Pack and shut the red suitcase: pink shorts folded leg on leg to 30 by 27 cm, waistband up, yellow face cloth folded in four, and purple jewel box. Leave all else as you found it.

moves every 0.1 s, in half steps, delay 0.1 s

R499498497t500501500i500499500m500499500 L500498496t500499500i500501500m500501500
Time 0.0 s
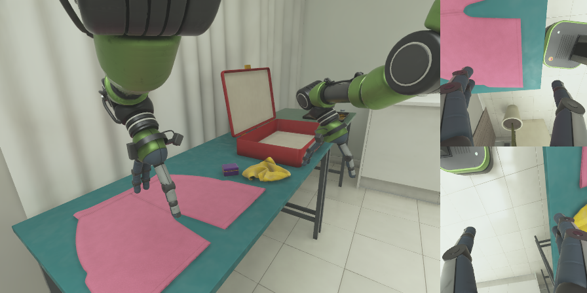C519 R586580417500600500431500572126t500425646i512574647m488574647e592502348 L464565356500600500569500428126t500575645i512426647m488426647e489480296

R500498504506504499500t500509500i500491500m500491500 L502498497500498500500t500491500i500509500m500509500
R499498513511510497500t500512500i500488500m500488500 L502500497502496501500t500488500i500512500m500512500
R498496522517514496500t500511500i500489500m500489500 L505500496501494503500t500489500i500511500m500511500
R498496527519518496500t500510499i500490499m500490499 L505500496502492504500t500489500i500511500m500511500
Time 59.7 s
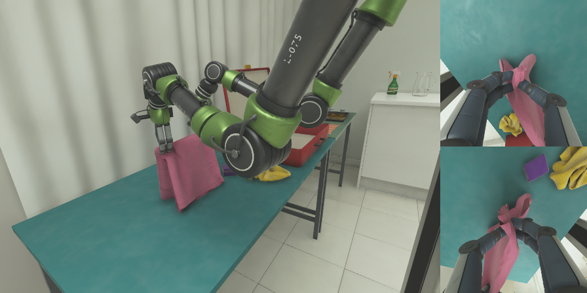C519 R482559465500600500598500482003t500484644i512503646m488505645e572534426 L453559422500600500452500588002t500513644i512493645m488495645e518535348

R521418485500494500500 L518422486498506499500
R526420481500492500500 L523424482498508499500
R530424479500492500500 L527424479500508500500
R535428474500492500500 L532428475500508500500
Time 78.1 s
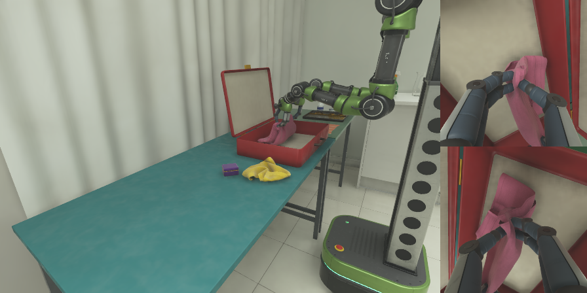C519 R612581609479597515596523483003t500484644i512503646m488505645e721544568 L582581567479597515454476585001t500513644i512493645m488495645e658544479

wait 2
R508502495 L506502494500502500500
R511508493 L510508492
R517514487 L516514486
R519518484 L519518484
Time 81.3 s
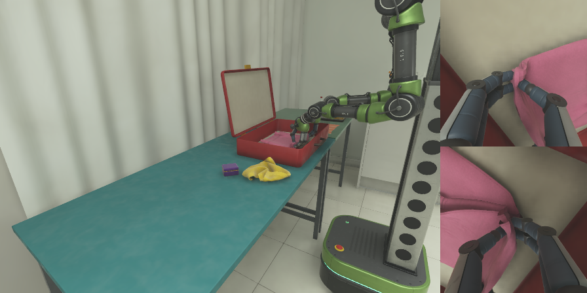C519 R633607593483598512597518487003t500484644i512503646m488505645e742542563 L603607551483598512458482589002t500513644i512493645m488495645e672542462

R500498500496496495500t500498500i500513500m500512501 L501498498494502494500t500505500i500489500m500487501
R500498500495496492500t500491501i500520500m500518501 L501498498494504491500t500512502i500484502m500482502
R500498500494496491500t500488501i500520500m500519501 L500496500492504490500t500514503i500483502m500481502
R500496500494496491500t500490501 L499496502494504491500t500511502i500489501m500489501
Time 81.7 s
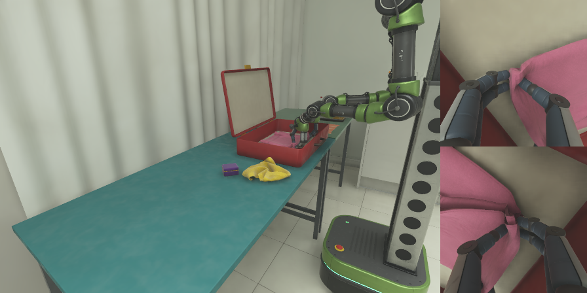C519 R633607593486599510598515489020t500480645i512517646m488517646e741542563 L603607551487599510459486590020t500519645i512482646m488483646e672542463

R500496500494496491500t500496500i500505500m500505500 L501496503494502491500t500504500i500496500m500496500
Rt500500501m500499500 L502498501494502494500t500500499
R501498498498498496500t500501500i500499500m500498500 Lt500499500i500501500
L501498498t500499500
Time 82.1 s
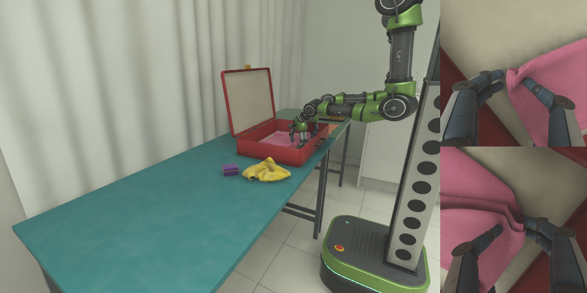C519 R633607593490599507599510490034t500474646i512525646m488525646e738543563 L603607551491599506460491591033t500526645i512475647m488476646e670543466

Rt500501500i500499501
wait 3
R503490499498500499500 L501490498
R504478498499500497500 L503478499499502497500
R504462498498498496500 L503464499
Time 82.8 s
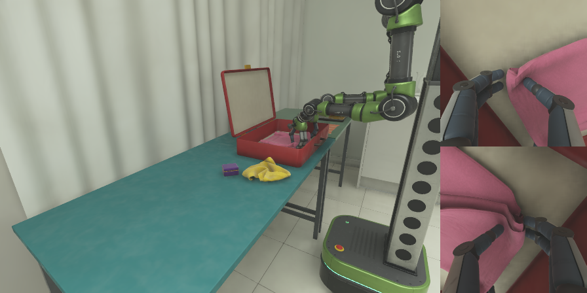C519 R633606593491599506599510490032t500475646i512524647m488524646e738543563 L603606551492599506460491591032t500525645i512476647m488476646e670543466

R504452498498496496500 L503452499499504497500
R503444499498496496500 L504444498498504496500
R503436499498496496500 L501436498498506496500
R497430501496496495500 L497430501498506496500
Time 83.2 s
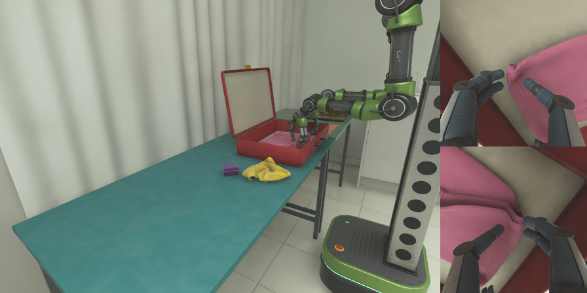C519 R634600593493600505599507492032t500475646i512524647m488524646e737543563 L603600551493600505461493592032t500525645i512476647m488476646e670543466

R492426505497496493500 L492426505498506496500
R486424510497494493500 L486424510496504495500
R482422514 L482422514496504495500
R478424517498494496500 L478422517495504497500
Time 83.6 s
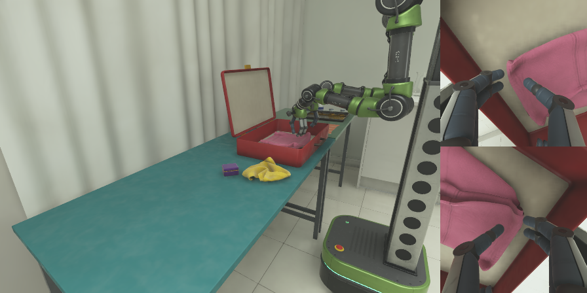C519 R633588594496600503600504494032t500475646i512524647m488524646e734543564 L602588552496600504464495593032t500525645i512476647m488476646e668543469

R478424517498496496500 L478424517497506498500
R478428517498494496500 L478428517498506496500
R479434515498496496500 L478434517498504496500
R479440515498496496500 L478440517498504496500
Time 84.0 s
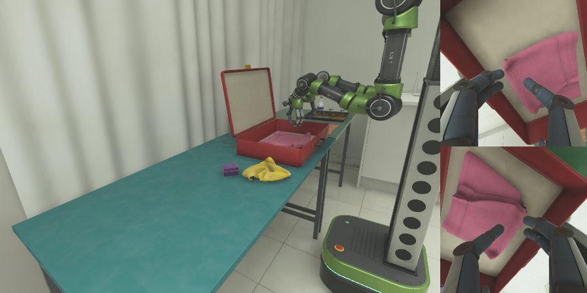C519 R629576597498600502600502497032t500475646i512524647m488524646e726544567 L599576555498600502467497594032t500525645i512476647m488476646e662544475

R479448515 L479448515
R482456514498498496500 L483456513497502498500
R486466510 L486466510498502499500
R491478506498498499500 L492478505
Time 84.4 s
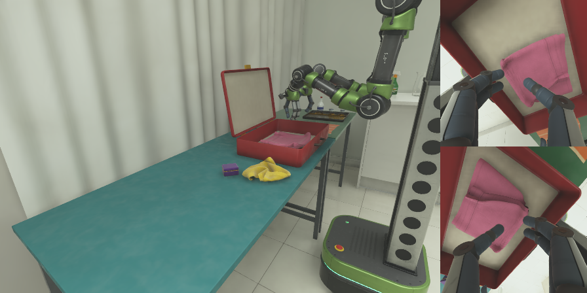C519 R625566600500600500600500499032t500475646i512524647m488524646e716543570 L595566558500600501468499595032t500525645i512476647m488476646e655543483

hold
hold
hold
hold
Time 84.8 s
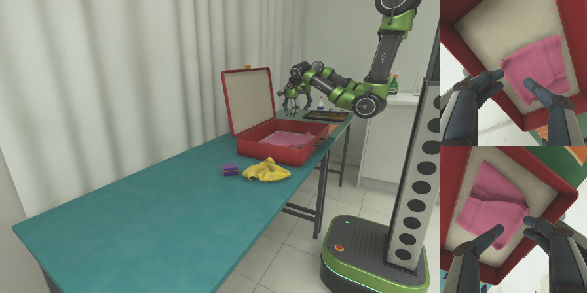C519 R624564600500600500600500500032t500475646i512524647m488524646e715543571 L594564558500600500469500595032t500525645i512476647m488476646e654543484

B500503500
L500498500 B499512500
B499526499
B498539498
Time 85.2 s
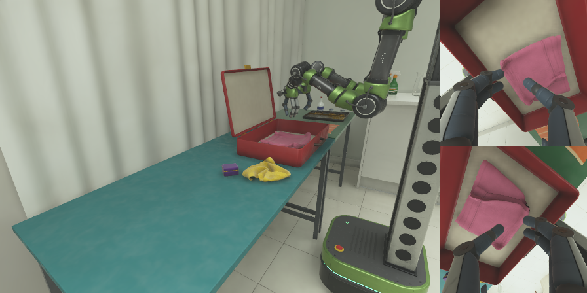C519 R623564600500600499600500500032t500475646i512524647m488524646e714543570 L593564557500600500469500595032t500525645i512476647m488476646e653543483

L496500488501500498500 B498550498
B498558498
B498563498
B497564497
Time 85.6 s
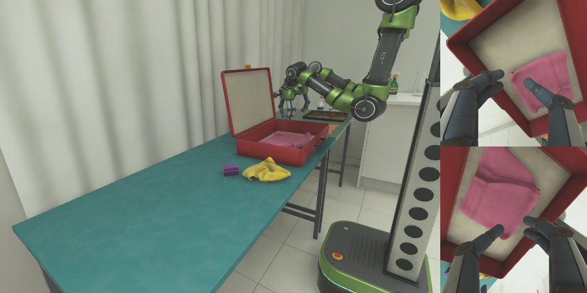C519 R613564583500600500600500499032t500475646i512524647m488524646e704543554 L583564541500600500469500595032t500525645i512476647m488476646e642543467

B497561497
B498555498
B498546499
B498535499
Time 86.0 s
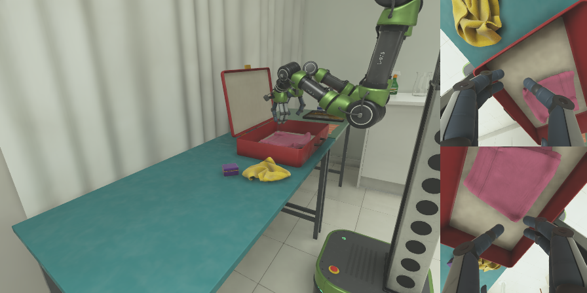C519 R599564562500600500600500498032t500475646i512524647m488524646e690543532 L569564521500600500470500595032t500525645i512476647m488476646e628543447

B499522499
B500509499
hold
hold
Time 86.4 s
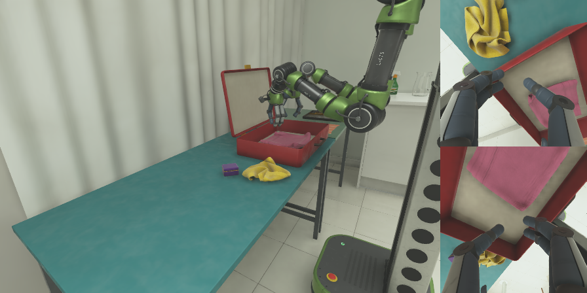C519 R594564554500600500600500498032t500475646i512524647m488524646e685543524 L563564512501600501470500596032t500525645i512476647m488476646e622543438

R504498500
hold
hold
hold
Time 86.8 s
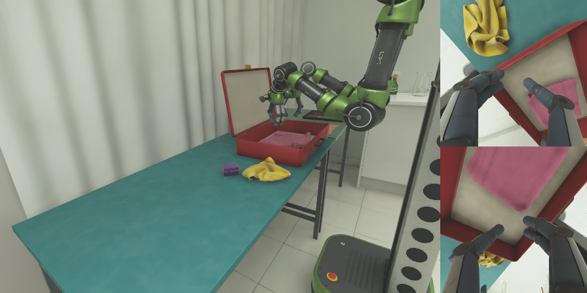C519 R595564555500600500600500498032t500475646i512524647m488524646e685543524 L564564514500600500470500596032t500525645i512476647m488476646e622543438

hold
hold
L503500499t500501500i500499500m500499500
L501504491500498500500t500503500i500497500m500497500
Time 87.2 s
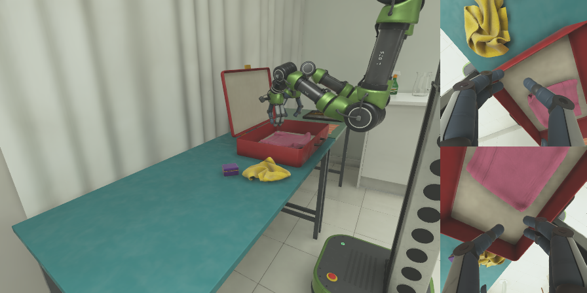C519 R594564554500600500600500498032t500475646i512524647m488524646e685543524 L563564513500600500470500596032t500525645i512476647m488476646e622543438

L499510483500494500500
L495518474500490500500
L496524469500488500500
L494532464500486500500
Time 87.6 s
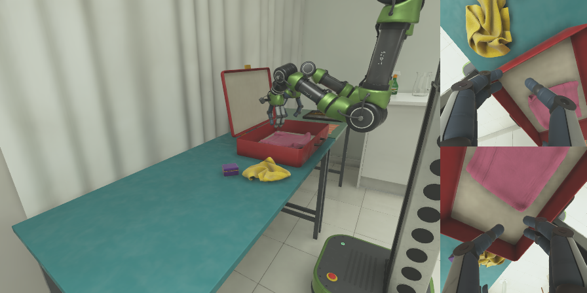C519 R594564555500600500600500498032t500475646i512524647m488524646e685543524 L563566511501600500468500595037t500528645i512474647m488473646e623544437

L495538462499482502500
L495544462499480502500
L499550464499480502500
L500556467500480500500
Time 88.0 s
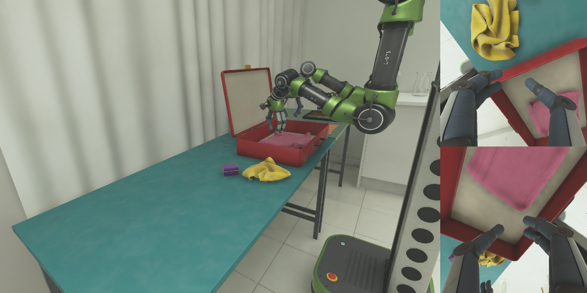C519 R594564555500600500600500498032t500475646i512524647m488524646e685543524 L562573505500600500458500591038t500528645i512473647m488473646e629544431

L501562472500482500500
L502566478500484500500
L503570480499486502500
L504572486499488502500
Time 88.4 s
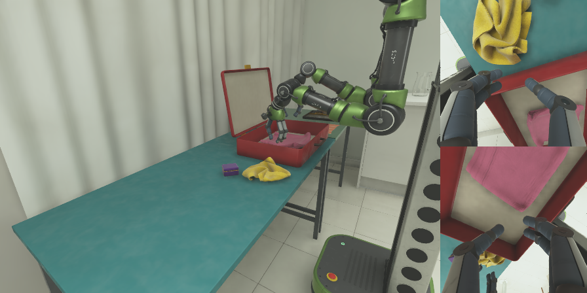C519 R594564555500600500600500498032t500475646i512524647m488524646e685543524 L562583500501600500449501586038t500528645i512473647m488473646e633544427

L504574490502490501500
L503570495502492501500
L502568497
L503564499
